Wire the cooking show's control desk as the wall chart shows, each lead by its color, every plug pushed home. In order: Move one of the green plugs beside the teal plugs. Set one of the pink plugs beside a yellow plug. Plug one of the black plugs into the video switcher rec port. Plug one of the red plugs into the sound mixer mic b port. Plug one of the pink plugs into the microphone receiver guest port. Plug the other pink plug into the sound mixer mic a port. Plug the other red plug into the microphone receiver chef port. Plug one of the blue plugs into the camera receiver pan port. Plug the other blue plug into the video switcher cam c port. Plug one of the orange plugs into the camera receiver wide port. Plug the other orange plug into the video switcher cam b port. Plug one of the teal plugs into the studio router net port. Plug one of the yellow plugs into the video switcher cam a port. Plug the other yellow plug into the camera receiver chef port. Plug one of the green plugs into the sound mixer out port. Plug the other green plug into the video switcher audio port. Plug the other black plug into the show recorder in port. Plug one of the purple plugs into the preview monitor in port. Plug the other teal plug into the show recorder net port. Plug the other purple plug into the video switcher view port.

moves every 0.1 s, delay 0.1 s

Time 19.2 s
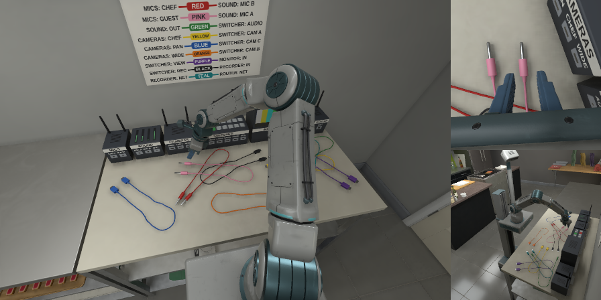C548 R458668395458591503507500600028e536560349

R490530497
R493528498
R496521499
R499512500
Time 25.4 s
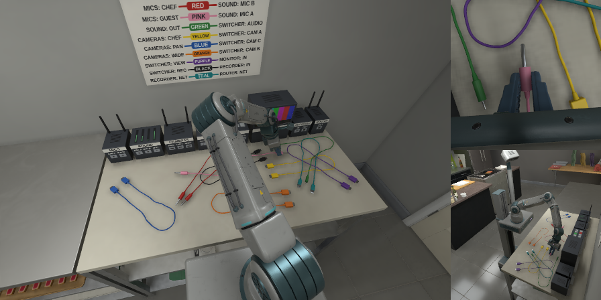C548 R563680409542591497494500400014e493580352

R499500500
hold
R500500500500500500514
R500500500500500500512
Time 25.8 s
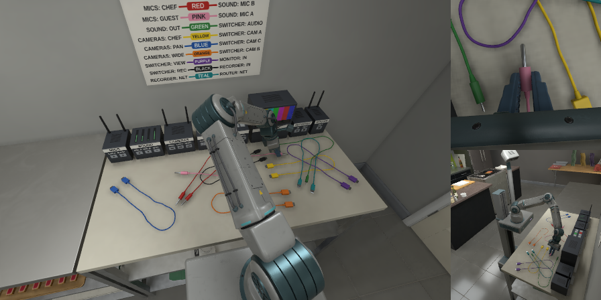C548 R563681409542591497492500400014e493581353

hold
hold
R500498500
R500491500
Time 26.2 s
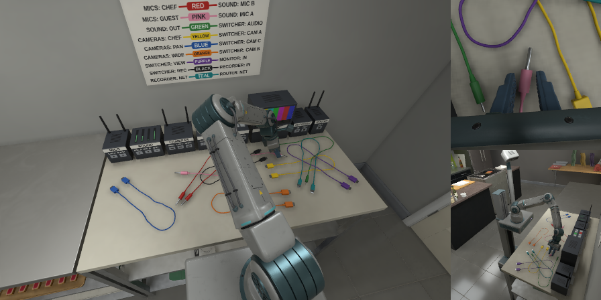C548 R563681409542591497492500400026e493581353

R500483500
R500475500500500500503
R500468500500500500507
R500465500
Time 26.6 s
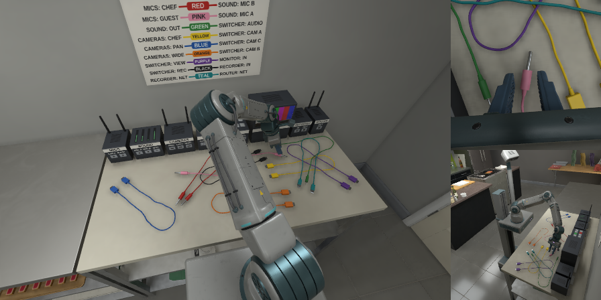C548 R563673409542591497492500400033e493577351

R501464500
R500471500
R500479500
R500490500
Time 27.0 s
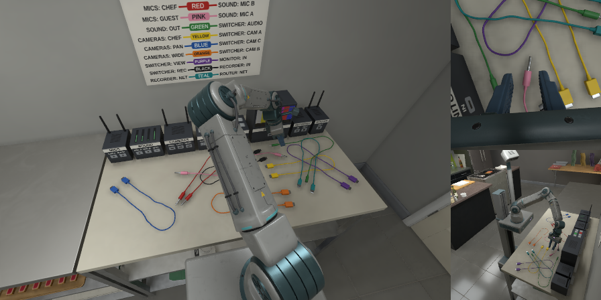C548 R563659409542591497492501400033e493569347

hold
hold
hold
R501501498499500500500
R501504494498500499500e503497500
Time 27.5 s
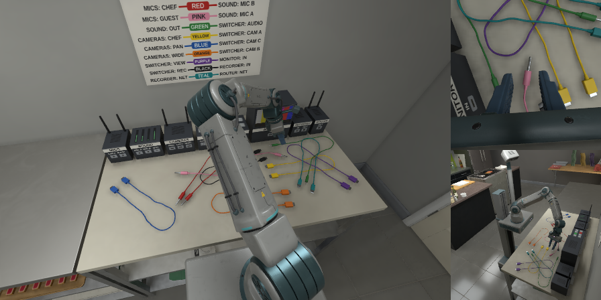C548 R563657409542591497492500400033e493568346

R500509490497498499500e507491498
R498512486496496499500e510487496
R494514484496494498500e513483494
R488514486497490498500e515480492
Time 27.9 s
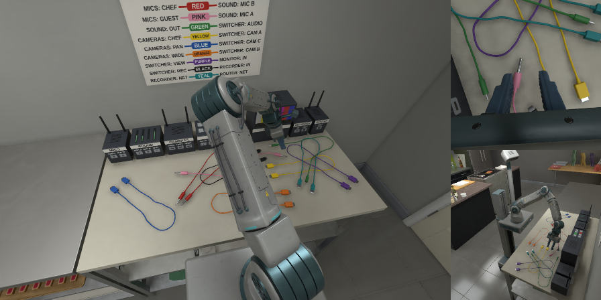C548 R563662404544589494496495400033e496565345

R482513490498487499500e516478490
R476511494500485500500e517478489
R470508498501483502500e516478488
R466505501502483503500e514480488
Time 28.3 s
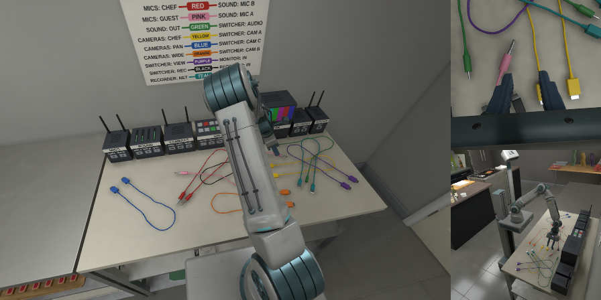C548 R554667400546589502516494402033e502556341

R467502502503485503500e512483488
R471500502503487503500e510487490
R480499502503491503500e507491493
R490499501501495502500
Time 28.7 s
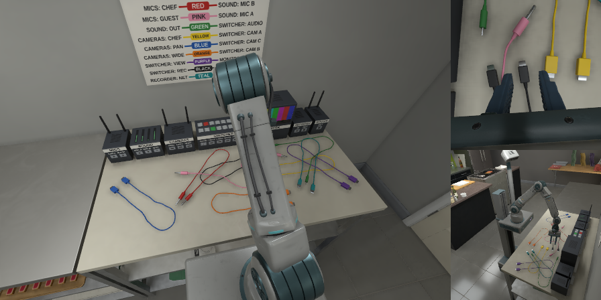C548 R541668401540590515537499407033e507549336

R496500500
hold
hold
R501500500
hold
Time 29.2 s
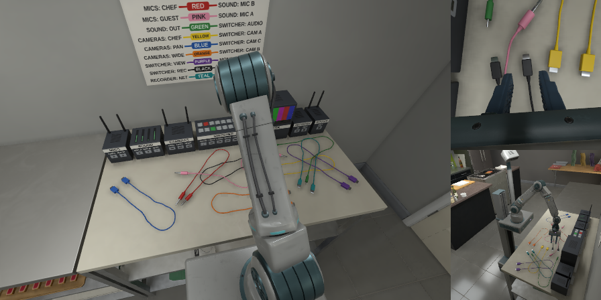C548 R539668401539591517540500408033e508547335

R501501500501500500497
R502507500
R504514501500499500500
R507523502499498500500
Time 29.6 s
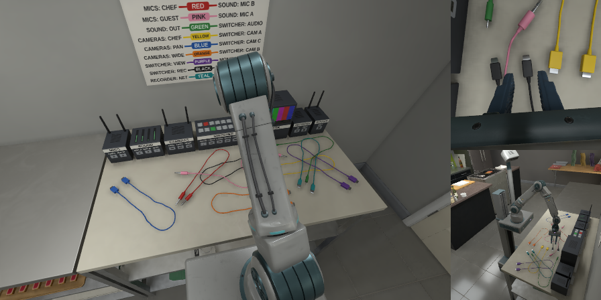C548 R540669401539590517540500408030e508548336

R509528503500497500500
R508526502
R504520501
R502512501
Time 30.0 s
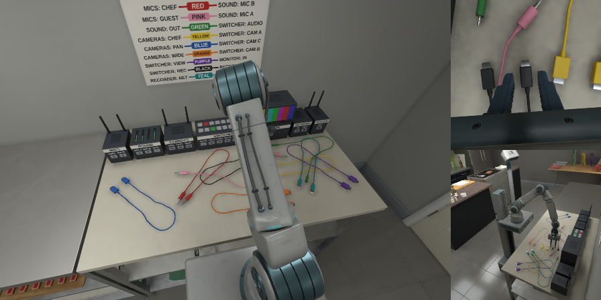C548 R543680402538591518543500410030e507555342

R501506500
R500502500
hold
R500500500500500500470
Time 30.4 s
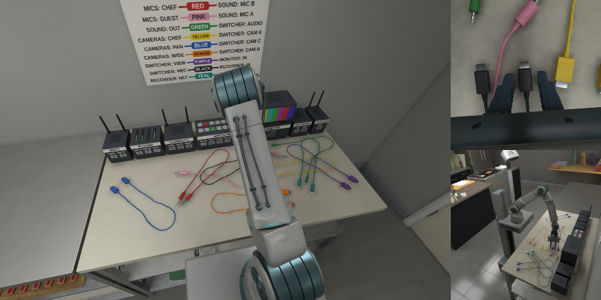C548 R543683402538590518543500410030e506558344

hold
hold
hold
hold
R500495500
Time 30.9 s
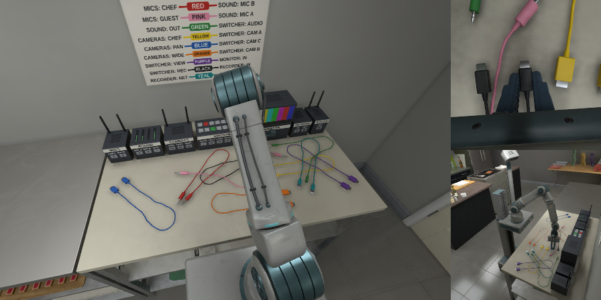C548 R543683402538590518543500410016e506558344

R500488500
R500480500
R500475500
R500477500
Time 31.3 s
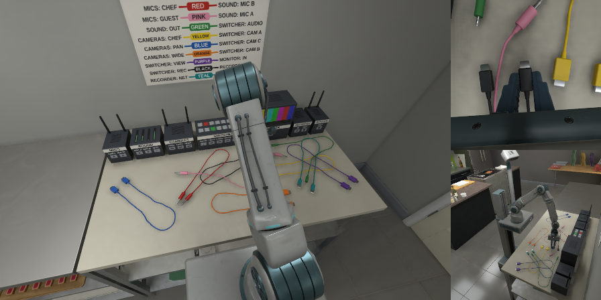C548 R543678402538590518543500410016e507554342

R500483500
R500491500
hold
hold
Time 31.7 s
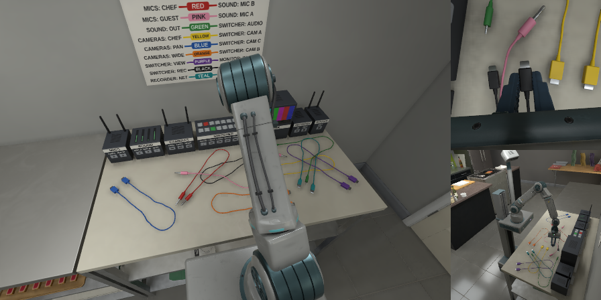C548 R543671402538591518543500410016e509549338

R497499500500495500500
R494497500500489500500
R491495500500483500500
R488495500500477500500
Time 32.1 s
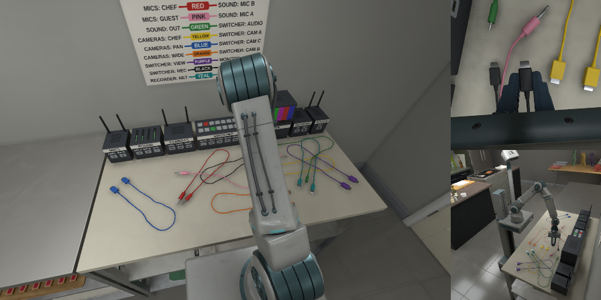C548 R542670402537590521550500413016e509548337

R486494500500473500500
R485493500500471500500
R485493501500471500500
R485494501499471500500
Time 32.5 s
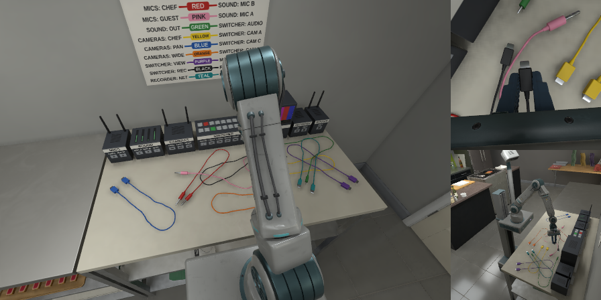C548 R536667402527590534579500439016e512543332

R484495503499470501500
R485496505500470501500
R485499509500471501500
R484504515500472500500
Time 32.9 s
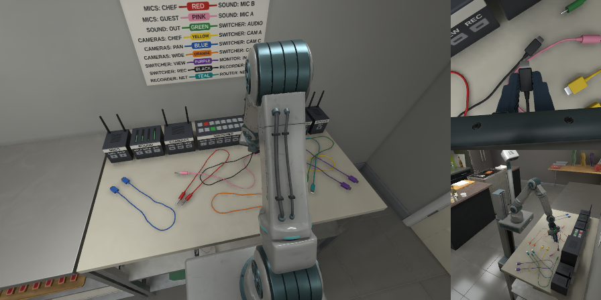C548 R530665404509590542598500479016e523540330

R486511526500476500500
R488518534500482501500e541528527
R492517531501489501500e530527524
R496512522501495501500e516520516
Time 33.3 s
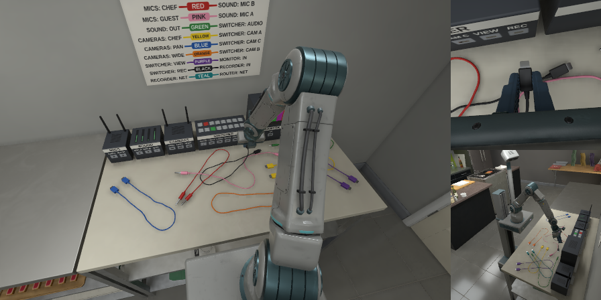C548 R523669414494591542599499515016e541547337

R498506510500498500500
hold
hold
hold
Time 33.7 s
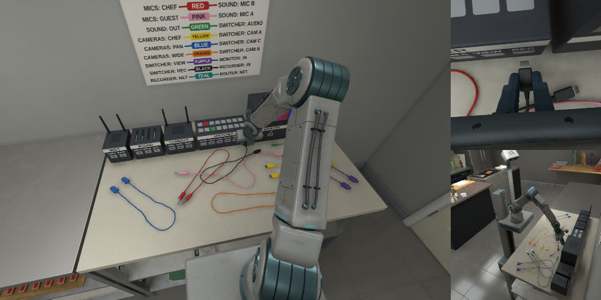C548 R522673420492590542598500520016e545552342

R499499503
R499499505
R499500505
R499500505
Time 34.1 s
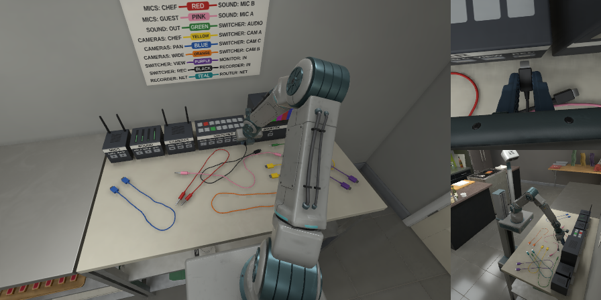C548 R522672421492590542598500520016e546552342

R499500505
R499500505
R499500506
R498499509
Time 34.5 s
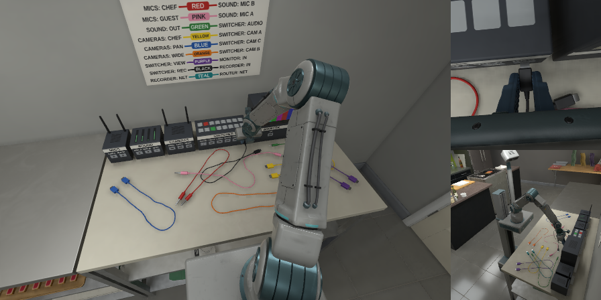C548 R521673423492591542598500520016e547554343

R498499511
R498499512501500500500
R499499510
R499499508
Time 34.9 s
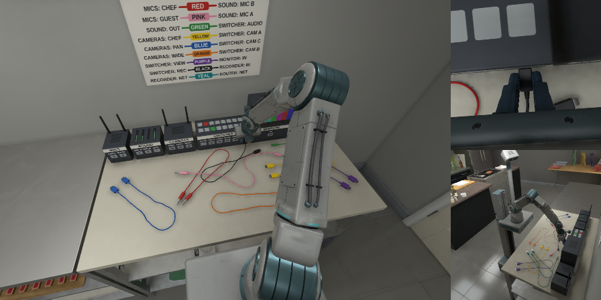C548 R521672425493591540598499520016e548556345

R500499503
R501499499
R501499498
hold
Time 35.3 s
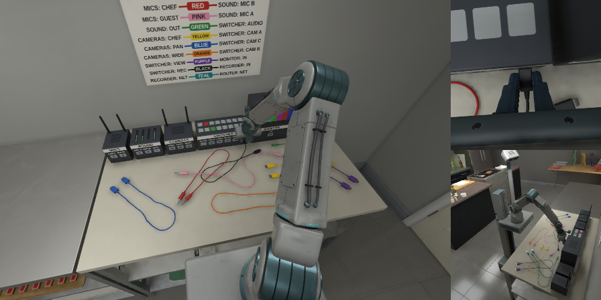C548 R521673424492591542598500520016e547555344

R500499498
hold
R500499498500500500515
R500499498500500500510
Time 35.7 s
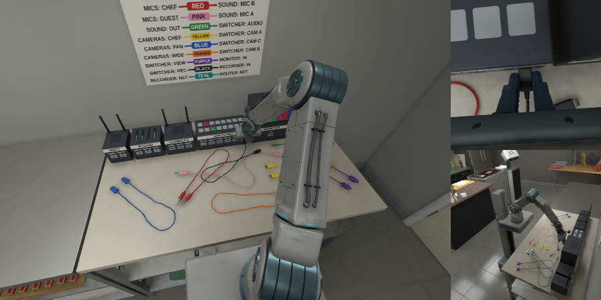C548 R521673424492590542598499520016e547555344

hold
hold
R500499500
R501493497
R502486493
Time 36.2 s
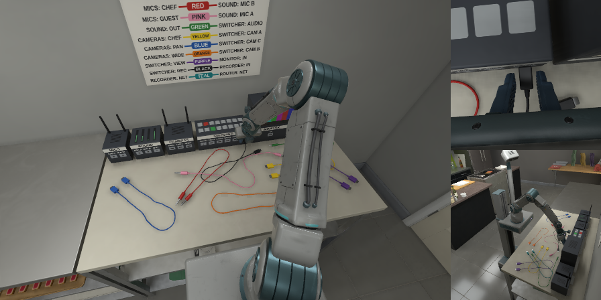C548 R521672424492590542598499520026e547554343

R503480487500500500503
R503477481500500500505
R504476477
R505477475
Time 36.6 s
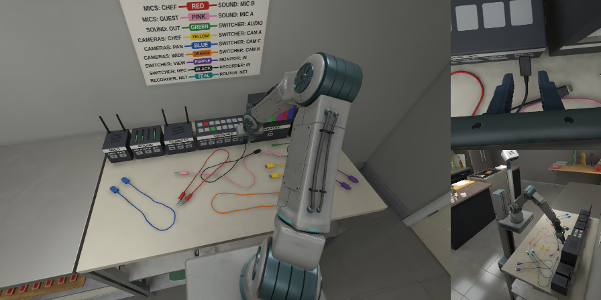C548 R522664419492590542598499520031e548548337

R504483479
R502489485
R501495493499500500500
R501498498
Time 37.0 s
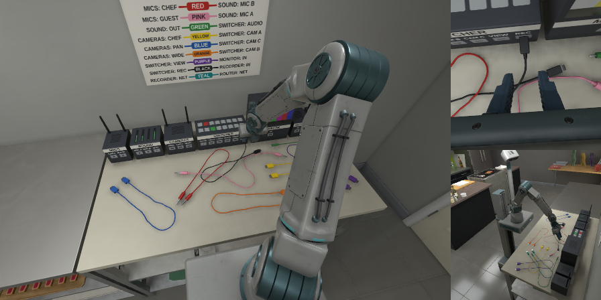C548 R524657410492590542598499520031e549540328

hold
hold
hold
R499501500
R496502499499497499500
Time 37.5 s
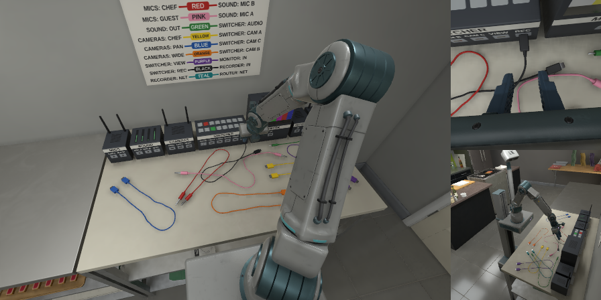C548 R524656409492591542598499520031e550540327

R493503497499494498500
R490504495498491497500
R486505493497487496500e499503504
R483507491497484495500e497503505
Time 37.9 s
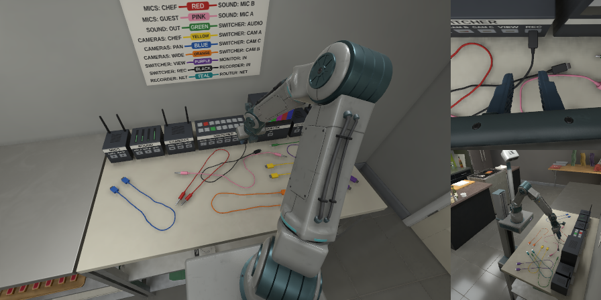C548 R520658408491592539595497530031e550541328

R479508489496481495500e496504506
R477509487495479495500e496505507
R474509485495476495500e496505508
R472510482495473495500e495505509
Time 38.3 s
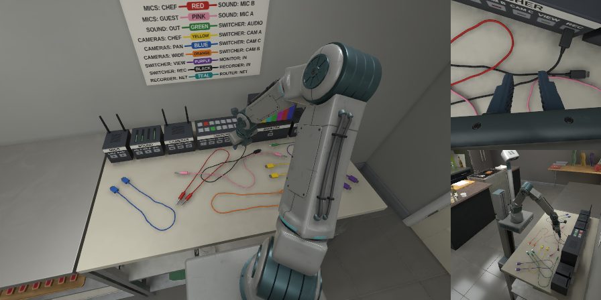C548 R511661402488595530582492557031e548542331

R470510480495470495500e494506509
R468510477495469496500e494507509
R468509475494468497500e494507509
R467507473494466499500e493507510
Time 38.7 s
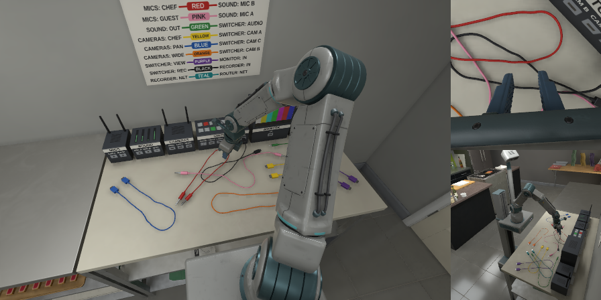C548 R498666393484597516548493588031e546545335

R468507472494465500500e493508510
R468505471495465501500e493508509
R469504470495466503500e493508509
R470503470495466504500e492507509
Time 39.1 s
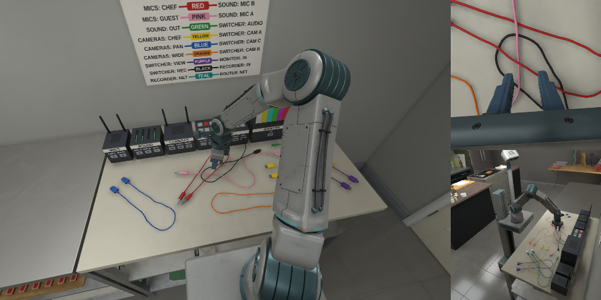C548 R483668379479598497491502600031e542549340

R473502470495467505500e492507508
R474500471495469506500e493507507
R477499472496472507500e494507507
R480498474497475507500e495506506
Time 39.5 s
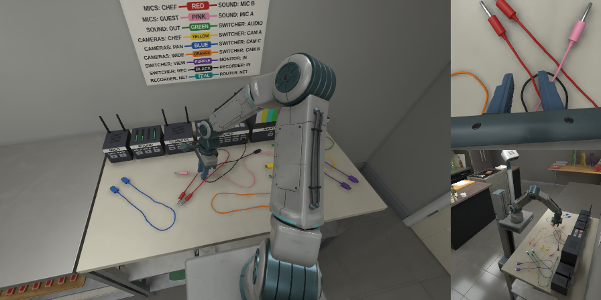C548 R473669367477596482451505587031e539551342

R482498477497477507500e495506506
R485498480497480506500e495505505
R488498483497484506500e495504504
R490498487498488505500e497503503
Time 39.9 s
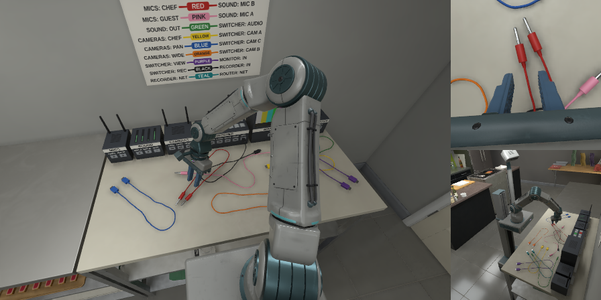C548 R465668358476592470425502566031e536553344

R493498491499492503500e498503502
R496499495499495502500e499502501
hold
hold
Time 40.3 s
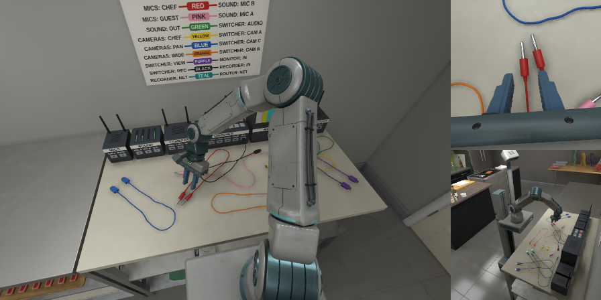C548 R463667354476591465418500558031e535554345

R500507497500500500497
R498515495
R496523493500499500500
R496528492
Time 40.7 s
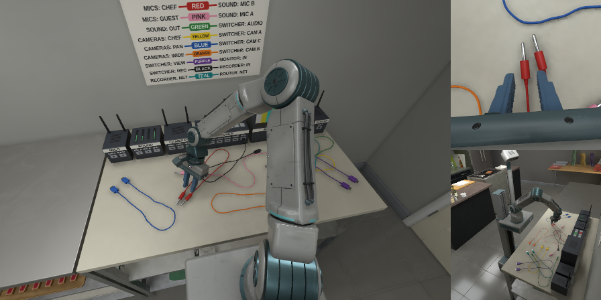C548 R462672353476591465418500557028e534556347

R497526494
R498519496
R500511498
R500508499500500500473
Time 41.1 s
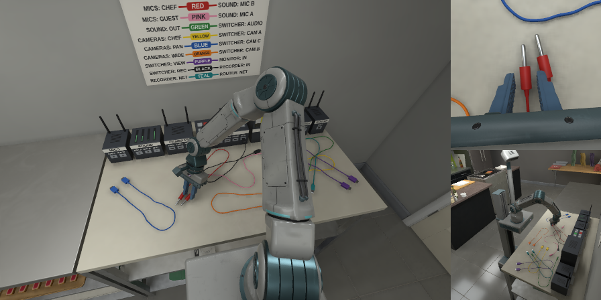C548 R461681351476591465418500557027e530562351

R498506500
hold
R500500500
R500499500
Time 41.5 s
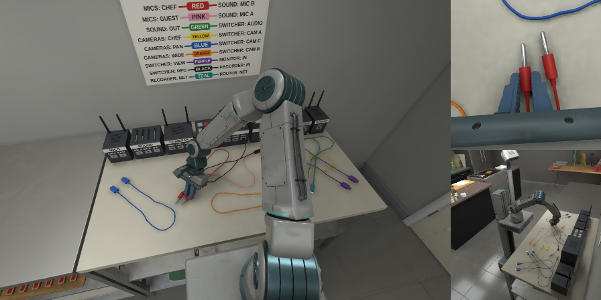C548 R461683350476590465418500557013e530563352

R500494500
R500487500
R500479500
R500475500
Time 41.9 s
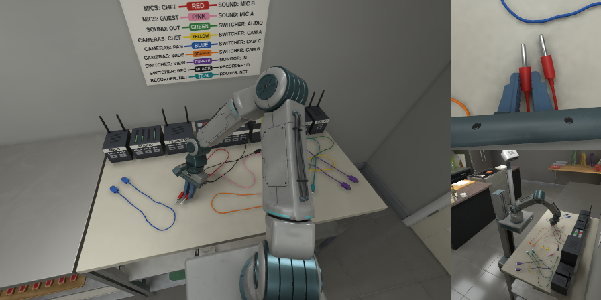C548 R461679350476591465418500557013e531561351

R500477500
R500484500
R500492500
hold
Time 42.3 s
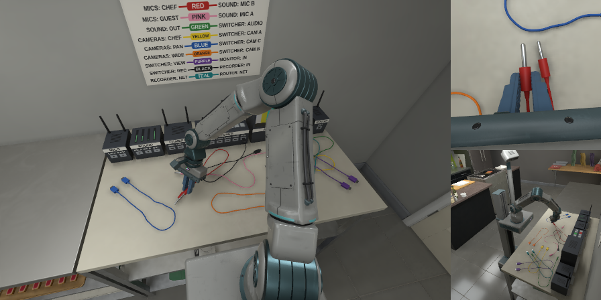C548 R461670350476591465418500557013e533556346

hold
hold
R499499507500505500500
R498498516500511500500
R496497526500518500500
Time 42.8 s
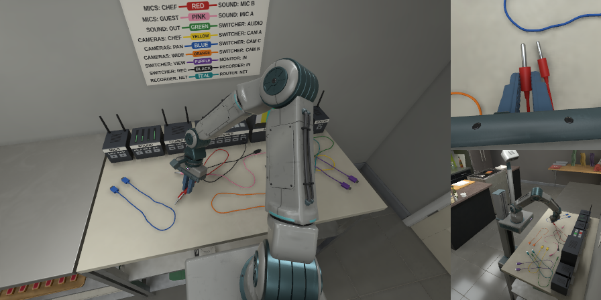C548 R461670351475590466419500559013e534555346

R494496534500524500500
R493495539501528500500
R493495541501529500500
R492495539500530500500
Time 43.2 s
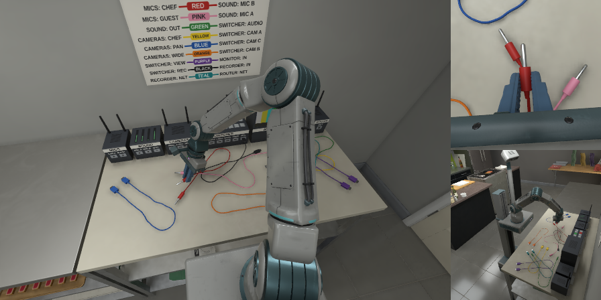C548 R458668365465591476443500582013e534555346

R490495536500530500500
R486495530501530500500
R482496524501530500500
R479496517501530500500
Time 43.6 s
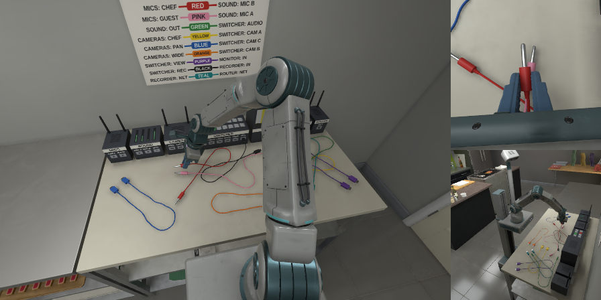C548 R453666381458591493485500599013e529553344

R476496511501531500500
R472496503500531500500
R469497496500530500500
R466498491501529500500
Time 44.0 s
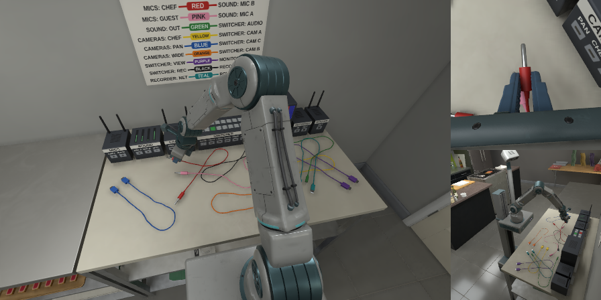C548 R443665386459590513531501595013e512548338

R464497488501529500500
R464498486500529499500e437499455
R464499487501529499500e439506454
R465503492501530500500e439516453
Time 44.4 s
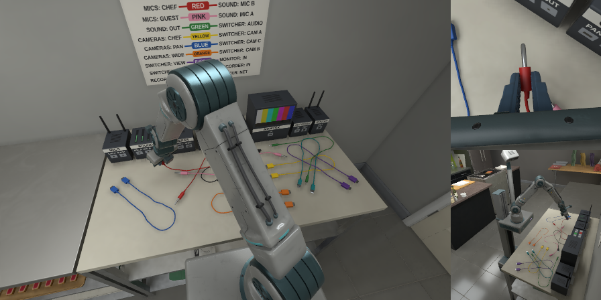C548 R428664381469590529568501573013e487546321

R465506499501530500500
R471512513501527500500
R480518527501523500500
R490519530500517500500
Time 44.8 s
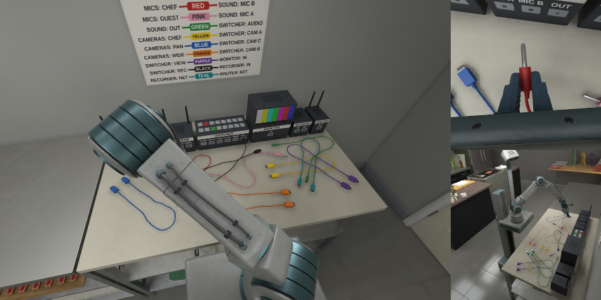C548 R414667381484590540593500537013e463556305

R495514523500511500500
R498507513
hold
R501500501500500500500
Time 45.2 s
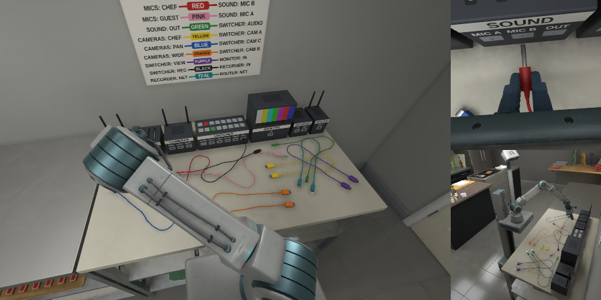C548 R410673390491590542598500520013e455568307

hold
hold
R499501501
R499501503500501500500
